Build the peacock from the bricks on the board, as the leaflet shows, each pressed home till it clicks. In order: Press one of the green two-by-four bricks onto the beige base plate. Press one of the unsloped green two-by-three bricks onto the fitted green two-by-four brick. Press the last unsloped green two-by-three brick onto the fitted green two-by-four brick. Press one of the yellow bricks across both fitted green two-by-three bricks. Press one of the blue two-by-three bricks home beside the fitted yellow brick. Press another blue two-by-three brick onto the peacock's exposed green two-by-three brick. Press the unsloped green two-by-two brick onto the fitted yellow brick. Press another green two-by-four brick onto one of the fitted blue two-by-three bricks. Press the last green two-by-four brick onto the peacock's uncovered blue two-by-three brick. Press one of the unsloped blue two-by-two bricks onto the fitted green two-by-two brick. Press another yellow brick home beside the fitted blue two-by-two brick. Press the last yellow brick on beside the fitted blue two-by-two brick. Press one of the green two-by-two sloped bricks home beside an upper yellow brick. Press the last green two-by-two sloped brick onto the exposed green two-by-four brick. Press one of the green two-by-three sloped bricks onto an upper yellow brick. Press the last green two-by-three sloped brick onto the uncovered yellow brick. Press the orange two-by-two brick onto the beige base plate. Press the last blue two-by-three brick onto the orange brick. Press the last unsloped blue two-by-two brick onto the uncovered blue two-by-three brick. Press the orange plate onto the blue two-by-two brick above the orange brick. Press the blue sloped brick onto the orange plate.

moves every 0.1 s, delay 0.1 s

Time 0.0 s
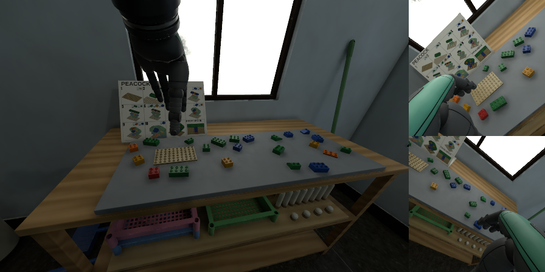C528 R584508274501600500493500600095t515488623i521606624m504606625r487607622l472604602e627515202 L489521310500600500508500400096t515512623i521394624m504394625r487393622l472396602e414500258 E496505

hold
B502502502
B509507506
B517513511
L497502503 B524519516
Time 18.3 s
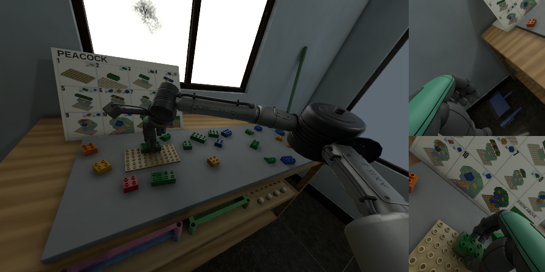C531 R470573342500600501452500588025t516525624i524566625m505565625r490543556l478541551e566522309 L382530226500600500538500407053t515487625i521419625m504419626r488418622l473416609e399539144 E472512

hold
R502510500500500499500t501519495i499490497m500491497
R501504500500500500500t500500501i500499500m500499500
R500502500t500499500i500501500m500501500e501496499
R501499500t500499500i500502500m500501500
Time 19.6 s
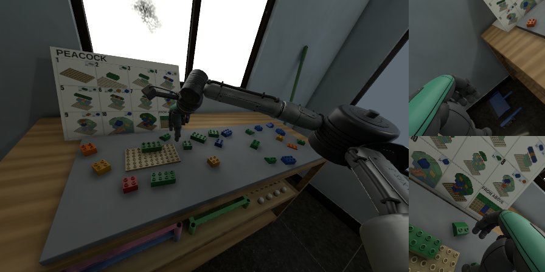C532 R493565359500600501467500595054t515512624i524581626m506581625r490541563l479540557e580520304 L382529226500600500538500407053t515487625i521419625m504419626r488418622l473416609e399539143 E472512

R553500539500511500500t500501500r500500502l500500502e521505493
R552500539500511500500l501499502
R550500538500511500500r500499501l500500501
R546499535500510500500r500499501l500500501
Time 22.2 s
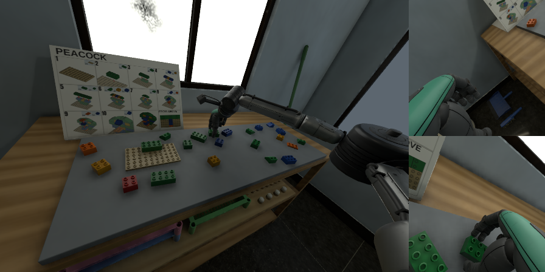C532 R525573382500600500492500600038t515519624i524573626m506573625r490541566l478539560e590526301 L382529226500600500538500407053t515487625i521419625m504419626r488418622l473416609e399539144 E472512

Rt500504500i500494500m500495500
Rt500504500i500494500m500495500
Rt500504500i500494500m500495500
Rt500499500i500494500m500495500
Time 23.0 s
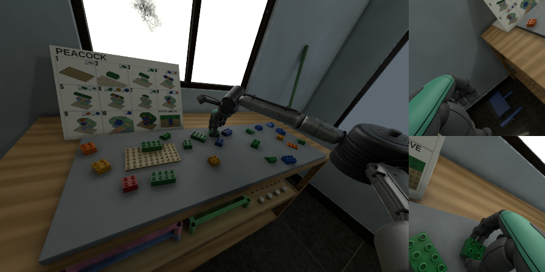C532 R525573382500600500492500600026t515524624i524565626m506566625r490541564l479539558e590526301 L382529226500600500538500407053t515487625i521419625m504419626r488418622l473416609e399539144 E472512

Ri498487496m500489496r500500497
Rm499488496r500500497l500500498
Ri499486496l500500498
Rt502523493r500500497l500500498
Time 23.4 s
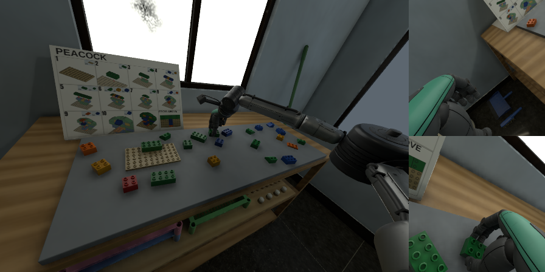C532 R525573382500600500492500600025t515525624i524566625m506566625r491540561l479539556e590526301 L382529226500600500538500407053t515487625i521419625m504419626r488418622l473416609e399539144 E472512

hold
Rt502524493r499500497l500501498
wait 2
Rr500501498l500501498
hold
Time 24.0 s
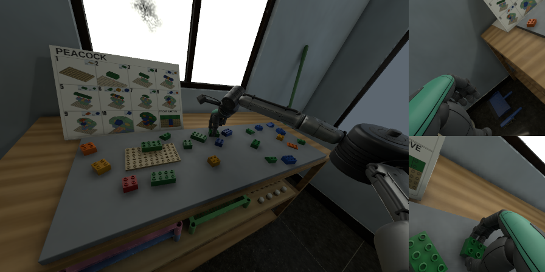C532 R525573382500600500492500600025t515525624i524565625m506566625r490541556l478541551e590526301 L382529226500600500538500407053t515487625i521419625m504419626r488418622l473416609e399539144 E472512

hold
R499493498m500489496r500502499l500501499
R496486496500499500500
R486482489500497500500
R474482481500494500500
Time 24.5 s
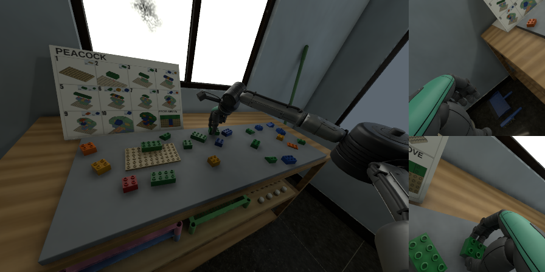C532 R521568379500600501489500599025t515525624i524565625m506566625r490543556l478542551e590524301 L382529226500600500538500407053t515487625i521419625m504419626r488418622l473416609e398539144 E472512

R462487472500492500500e491491503
R454493465499490500500e488491504
R450496462499489500500e484493506
R450497462500489500500e481495507
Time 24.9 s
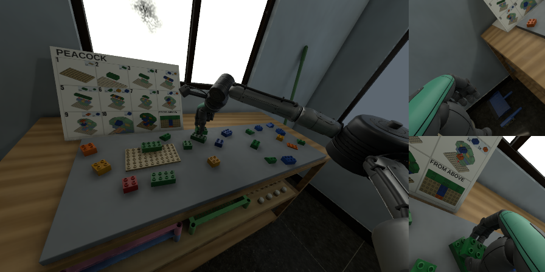C532 R501565364500600500474500597025t515525624i524565625m506566625r490543556l478542551e585521303 L382529226500600500538500407053t515487625i521419625m504419626r488418622l473416609e399539144 E472512

R450497462500489500500e478493507
R451496462500489500500
R453498463499490500500
R457498467499491500500
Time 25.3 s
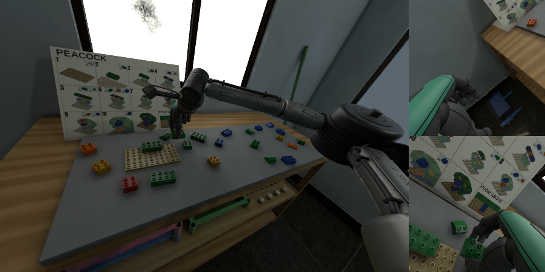C532 R483564350501600501461500592025t515525624i524565625m506566625r490543556l478542551e574519306 L382529226500600500538500407053t515487625i521419625m504419626r488418622l473416609e399539144 E472512

R468498475500493500500
R480498484500495500500e487494501
R491499493e493495500
hold
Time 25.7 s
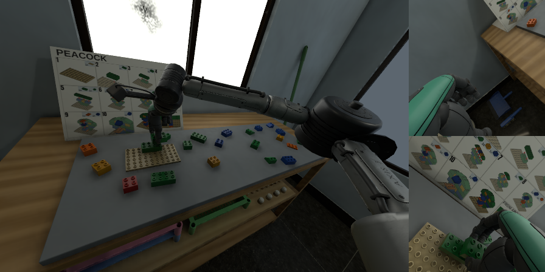C532 R473564342501600501454500589025t515525624i524565625m506566625r490543556l478542551e568518307 L382530226500600500538500407053t515487625i521419625m504419626r488418622l473416609e399539143 E472512

hold
R500499500
hold
hold
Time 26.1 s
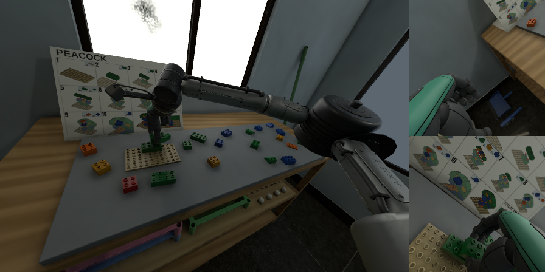C532 R473564342501600500454500589025t515525624i524565625m506566625r490543556l478542551e568518307 L382529226500600500538500407053t515487625i521419625m504419626r488418622l473416609e399539143 E472512

hold
R501499500
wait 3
R501501501501503500500
R503503502501506501500t503524493
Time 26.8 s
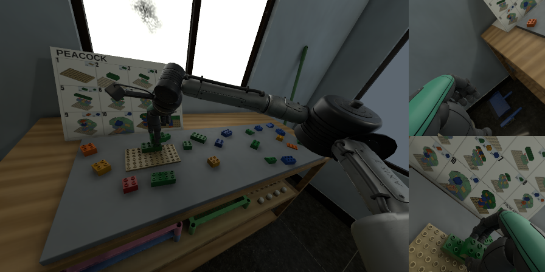C532 R473564343501600501457499590025t515525624i524565625m506566625r490543556l478542551e568518307 L382529226500600500538500407053t515487625i521419625m504419626r488418622l473416609e399539143 E472512

R502505501
R501505500500502500500
R500504500
R500503500
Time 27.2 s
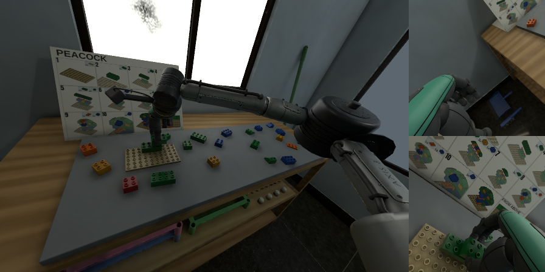C532 R473566343500600501460499592025t515525624i524565625m506566625r490543556l478542551e568518307 L382529226500600500538500407053t515487625i521419625m504419626r488418622l473416609e399539143 E472512

R500503500
R501503500
R501504500
R501505500500500499500
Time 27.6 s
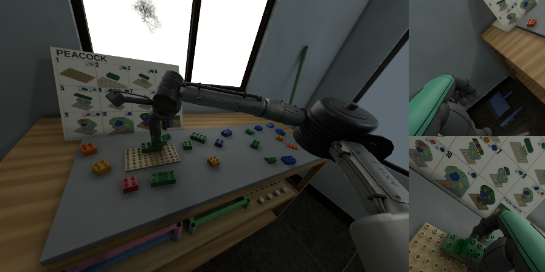C532 R473567343500600501460499592025t515525624i524565625m506566625r490543556l478542551e568519307 L382529226500600500538500407053t515487625i521419625m504419626r488418622l473416609e399539144 E472512

R501508500
R501510500
hold
hold
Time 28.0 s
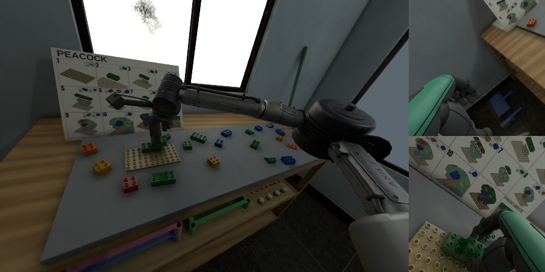C532 R473568343501600502460499592025t515525624i524565625m506566625r490543556l478542551e567520307 L382530226500600500538500407053t515487625i521419625m504419626r488418622l473416609e399539144 E472512

R501504500t503518495i498490497m499491497
R500501499500500500500t501506499i499497499m500497499
R500500499t500499500i500501500m500501500
R500498499t500499500
R501493500t500498500i500502500m500502500
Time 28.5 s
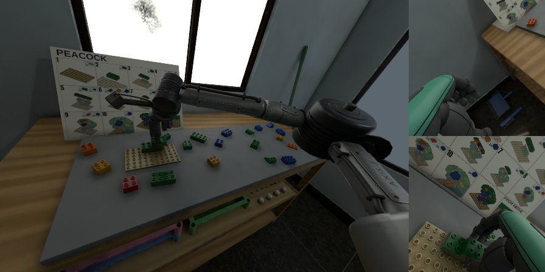C532 R473568343501600502460499592029t515523624i524567625m506568625r490543556l478542551e568519307 L382529226500600500538500407053t515487625i521419625m504419626r488418622l473416609e399539143 E472512

R505486502t500498500i500502500m500502500
R518482506500497500500t500495500i500507500m500506500r500499501l500499501
R532484509500494500500t500490500i500512500m500511500r500499502e532497492
R547491514500492500500i500512500m500511500r500498506l500499504e544504488
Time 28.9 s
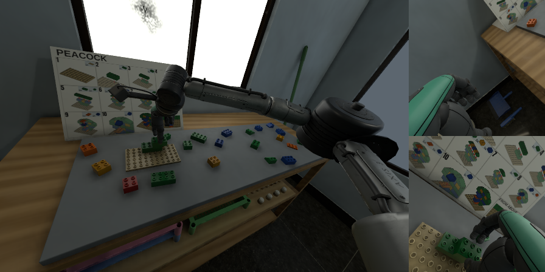C532 R479562344501600502457499590036t515519624i524571626m506571625r490542556l478542551e575518305 L382529226500600500538500407053t515487625i521419625m504419626r488418622l473416609e399539143 E472512

R557498518499491500500r500499504l501498506e550511484
R561503519499491500500t500498500r500497505e550514480
R561503519500490500500r500499505l501500503e546514477
R561502519500490500500l500500502
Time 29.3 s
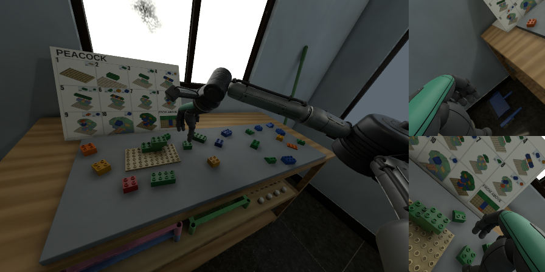C532 R503561352500600502445499584053t515512624i524581626m506581625r490540562l478539557e596523297 L382529226500600500538500407053t515487625i521419625m504419626r488418622l473416609e399539143 E472512

R561502519499490500500r500501503l500500502
R562503519499490499500
R562503519499490499500
R561503519500490500500
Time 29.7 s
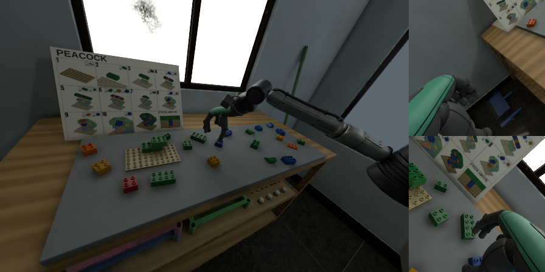C532 R529563360500600501433499574054t515512624i524581625m506581625r490540566l478540559e609529287 L382529226500600500538500407053t515487625i521419625m504419626r488418622l473416609e399539143 E472512

R561503519500490500500
R561503519499490499500
R560502519499490499500
R558503518500491499500
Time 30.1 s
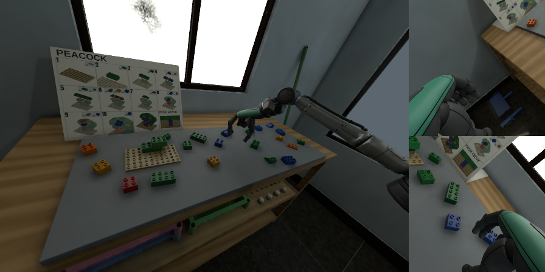C532 R555564369500600500423500563054t515512624i524581625m506581625r490540566l478540559e613532283 L382529226500600500538500407053t515487625i521419625m504419626r488418622l473416609e399539143 E472512

R553502516500491500500
R539502511500493500500
R523501507500496499500
R511500503e499497502
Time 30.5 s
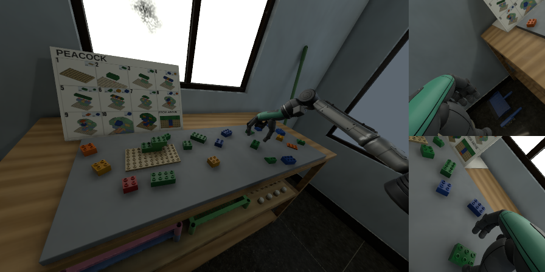C532 R575565375499600500416499554054t515512624i524581625m506581625r490540566l478540559e612532285 L382529226500600500538500407053t515487625i521419625m504419626r488418622l473416609e399539143 E472512

Re500496500
hold
hold
R497508500500499500500t500503500i499497500m500497500
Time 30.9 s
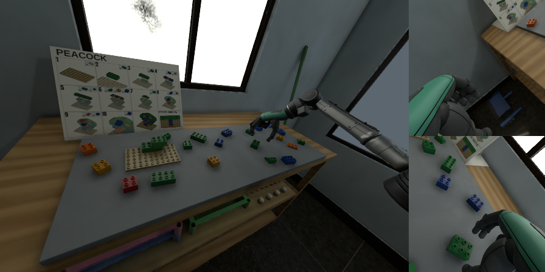C532 R577565375500600500416500554054t515512624i524581625m506581625r490540566l478540559e612530285 L382529226500600500538500407053t515487625i521419625m504419626r488418622l473416609e399539143 E472512

R495516500500498500500t500505500i499495500m500495500
R497520500t500505500
R499519500t500505500i500495500m500495500
R500512500t500504500i500495500m500495500
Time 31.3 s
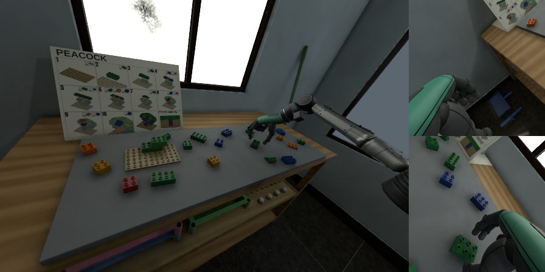C532 R575572375500600500415500552043t515517624i523576626m506576625r490540566l478540559e612532285 L382529226500600500538500407053t515487625i521419625m504419626r488418622l473416609e399539143 E472512

R500505499t500504500i500495500m500495500
Rt500504500i500495500m500495500
Rt500504500i500495500m500495500
Rt500504500i500495500m500495500
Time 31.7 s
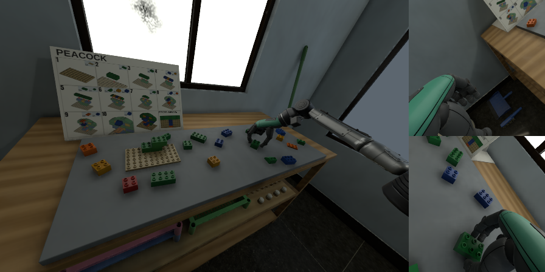C532 R575574375500600500415500552034t515521624i523571626m506570625r490540566l478540559e612532284 L382529226500600500538500407053t515487625i521419625m504419626r488418622l473416609e399539143 E472512

Rt500504500i500495500m500495500
Rt500501500i500494500m500495500
Rt500504499i500498499m500498499
Rt501514497i499494498m500495498r500500498l501500499
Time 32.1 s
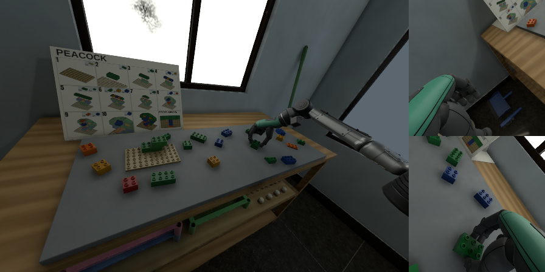C532 R575574375500600500415500552028t515522625i524566626m506566626r490540566l478540559e612532284 L382529226500600500538500407053t515487625i521419625m504419626r488418622l473416609e399539143 E472512

Rt502524493i499492497m499492496r500500497l501500497
Rt502526493i499489497m499490496
Rt502525493i499488497m499489496r500500497
R499496500r500500497l500500498
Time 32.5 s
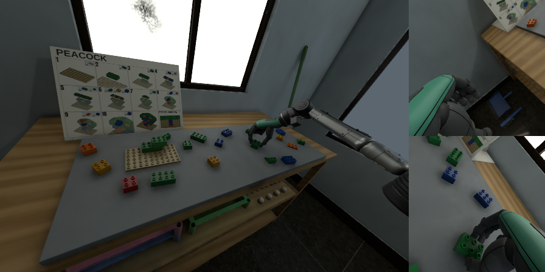C532 R575574375500600500415500552026t515525624i524566625m506566625r490540563l479540557e612532284 L382529226500600500538500407053t515487625i521419625m504419626r488418622l473416609e399539143 E472512

R498489499l500500498
R488482496500501500500i498487496m500488495r500500497l501501498
R474479491500504500500r500500497l501501498
R459481487500506500500
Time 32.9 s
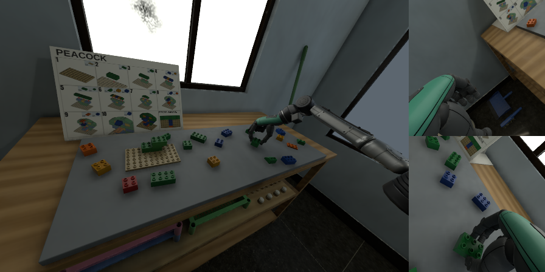C532 R571568374500600500415500553026t515525624i524566626m506566625r490540560l479540554e612531284 L382529226500600500538500407053t515487625i521419625m504419626r488418622l473416609e399539143 E472512

R447486483500507500500r500501498l500500498
R440491480500508500500
R439492479500508500500
R438492479500508501500r499501499l500501499e491493511
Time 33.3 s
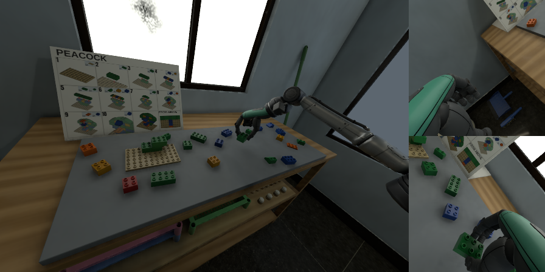C532 R549563366501600500422501563025t515525624i524566625m506566625r491541558l479540552e612531285 L382529226500600500538500407053t515487625i521419625m504419626r488418622l473416609e399539143 E472512

R438492479500509501500e486490514
R438492479500509501500e482488517
R438493479500509500500r500501499l500501499e476487520
R438492479500508500500e469486523
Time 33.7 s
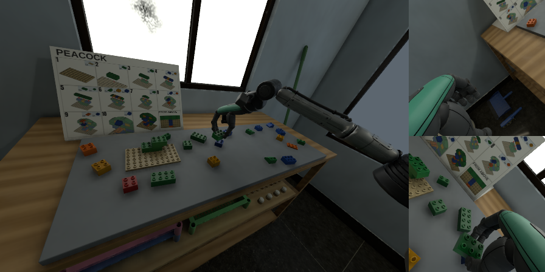C532 R522560357500600500431500572025t515525624i524566625m506566625r490541557l478542551e603526292 L382529226500600500538500407053t515487625i521419625m504419626r488418622l473416609e399539144 E472512

R438492479500508501500e466485522
R438492479500509501500e460483522
R438492478500509500500e455483520
R438492479500509500500e450483518
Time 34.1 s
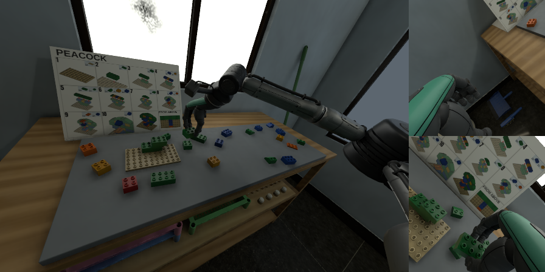C532 R495556348501600500441501581025t515525624i524566625m506566625r490542556l478542551e586518301 L382529226500600500538500407053t515487625i521419625m504419626r488418622l473416609e399539144 E472512

R438491479501509501500e445483513
R443495480501508501500e446486509
R449499482500507501500e451488505
R464508488500505500500e462497503
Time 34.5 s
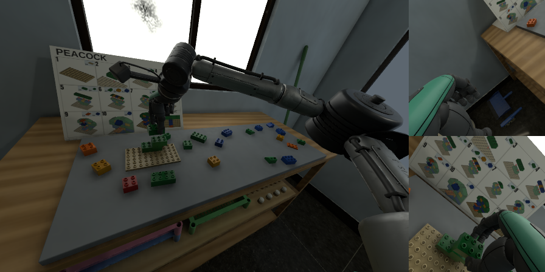C532 R470554339500600500451500587025t515525624i524566625m507566625r490542556l478542551e563512306 L382529226500600500538500407053t515487625i521419625m504419626r488418622l473416609e399539143 E472512

R484519495500503500500e483506503
R498522500e497509503
R505518502e504507502
R505512501
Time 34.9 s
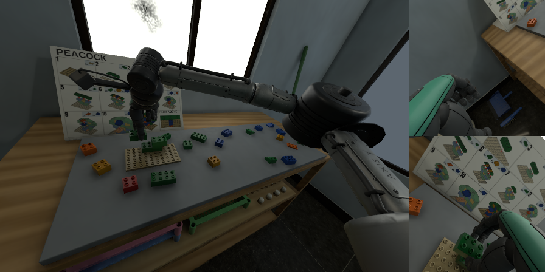C532 R463561337501600500455501589025t515525624i524566625m507566625r490542556l478542551e559515306 L382529226500600500538500407053t515487625i521419625m504419626r488418622l473416609e399539143 E472512

hold
hold
hold
hold
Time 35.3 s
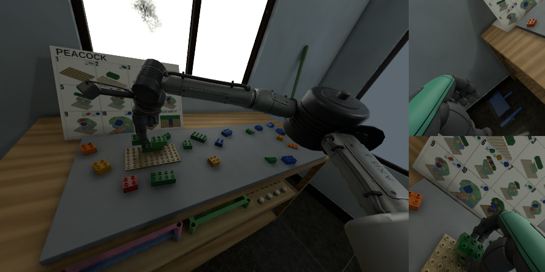C532 R464563338500600500455500589025t515525624i524566625m507566625r490542556l478542551e560515307 L382529226500600500538500407053t515487625i521419625m504419626r488418622l473416609e399539143 E472512

R503501502500501500500
R505503504499501501500
R505504503t503524493r500501500
R505504502
R503503501
